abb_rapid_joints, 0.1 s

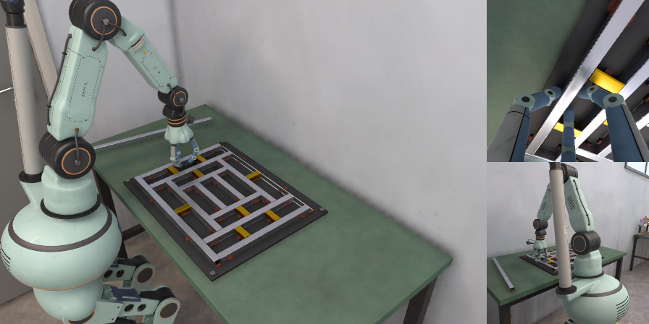R joints -5 9 132 -1 27 96, 327 35 20, 2 1 -100, 1 -100 -1, 31, tips 0 -21 148, 20 14 147, -21 14 147. Torso joints 180. Base. Camera -231 -1108 844, 48 67 -56, 80 -60 -3
MoveAbsJ [-5.3,9.1,131.7,-1.0,27.0,95.5], vmax, fine, tool0;
g_MoveTo 31.1;
Set_thumb [0.0,-21.1,148.4];
Set_index [20.5,13.9,147.3];
Set_middle [-20.7,13.7,146.7];
Set_torso [180.4];
Set_base [0.0,0.0,0.0];

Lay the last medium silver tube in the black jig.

MoveAbsJ [-5.4,8.0,131.5,-0.9,28.3,95.6], vmax, fine, tool0;
g_MoveTo 51.8;
Set_thumb [0.0,-32.7,147.4];
Set_index [30.1,18.4,147.3];
Set_middle [-30.3,18.2,146.8];
